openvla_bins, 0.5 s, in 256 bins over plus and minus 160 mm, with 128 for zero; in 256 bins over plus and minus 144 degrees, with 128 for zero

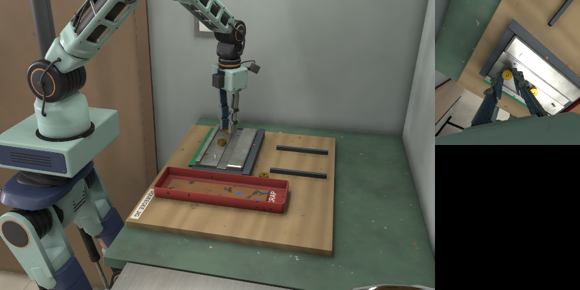R 33 -61 1408, -1 89 45, 61 36 -70, 25. Base. Camera 644, 0 -90 -44

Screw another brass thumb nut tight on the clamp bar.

128 129 129 128 167 148 28 128 128 128
